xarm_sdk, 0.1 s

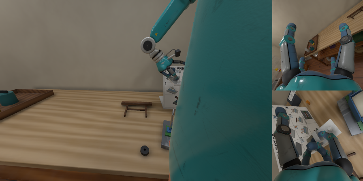R 176 -588 238, -63 -31 -71, 63 32 -70, 59, tips 0 -89 114, 11 0 125, 0 -17 79, -11 0 125. L 343 318 389, 59 -80 -7, -80 -59 5, 126, tips 0 73 123, 73 0 123, 0 -73 123, -73 0 123. Base. Head -60 23. Camera 121 -80 362, 46 -80 -40, -87 -50 0
right.set_servo_cartesian([175.5, -588.1, 238.2, -135.2, 0.0, 116.6])
right.set_gripper_position(396)
right.move_thumb(0.0, -89.4, 113.9)
right.move_index(11.3, 0.0, 125.0)
right.move_middle(0.0, -17.2, 79.3)
right.move_ring(-11.4, 0.0, 125.1)
left.set_servo_cartesian([343.4, 317.8, 389.5, 144.3, -85.0, -17.8])
left.set_gripper_position(850)
left.move_thumb(0.0, 72.7, 123.1)
left.move_index(72.8, 0.0, 123.1)
left.move_middle(0.0, -72.8, 123.1)
left.move_ring(-72.8, 0.0, 123.1)
base.move(0.0, 0.0, 0.0)
head.move(-60.0, 23.3)

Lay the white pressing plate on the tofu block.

right.set_servo_cartesian([174.8, -588.5, 238.1, -135.2, 0.0, 116.6])
right.set_gripper_position(395)
right.move_thumb(0.0, -88.6, 113.8)
right.move_index(-1.1, 0.0, 119.1)
right.move_middle(0.0, -17.1, 79.9)
right.move_ring(1.0, 0.0, 119.1)
left.set_servo_cartesian([344.2, 316.6, 389.2, 144.3, -85.0, -17.8])
base.move(-47.3, 5.8, -6.4)
head.move(-59.8, 23.4)
